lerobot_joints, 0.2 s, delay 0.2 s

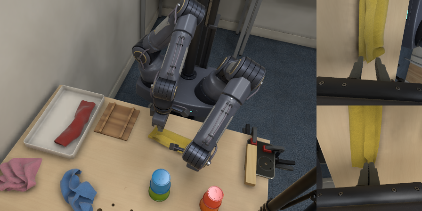R joints -76 54 -68 98 33 66 -90, 414 -16 82, 0 0 -100, 100 0 0, 1. L joints -11 50 -4 72 -13 96 -80, 454 159 47, -56 7 -82, -82 10 57, 26. Torso joints 326. Base. Camera 1049 124 988, -63 -16 -76, -31 95 6
{"right_j1.pos": -75.9, "right_j2.pos": 54.3, "right_j3.pos": -68.2, "right_j4.pos": 98.5, "right_j5.pos": 33.1, "right_j6.pos": 65.9, "right_j7.pos": -89.6, "right_grip.pos": 1, "left_j1.pos": -10.9, "left_j2.pos": 50.4, "left_j3.pos": -3.6, "left_j4.pos": 71.7, "left_j5.pos": -13.0, "left_j6.pos": 96.4, "left_j7.pos": -80.1, "left_grip.pos": 24, "t1.pos": 325.8, "forward.pos": 0.0, "left.pos": 0.0, "turn_left.pos": 0.0}

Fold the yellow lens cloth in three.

{"right_j1.pos": -75.9, "right_j2.pos": 54.3, "right_j3.pos": -68.2, "right_j4.pos": 98.5, "right_j5.pos": 33.1, "right_j6.pos": 65.9, "right_j7.pos": -89.6, "right_grip.pos": 5, "left_j1.pos": -10.2, "left_j2.pos": 54.7, "left_j3.pos": -3.6, "left_j4.pos": 67.4, "left_j5.pos": -12.7, "left_j6.pos": 101.7, "left_j7.pos": -81.3, "left_grip.pos": 24, "t1.pos": 325.8, "forward.pos": 0.0, "left.pos": 0.2, "turn_left.pos": 0.0}
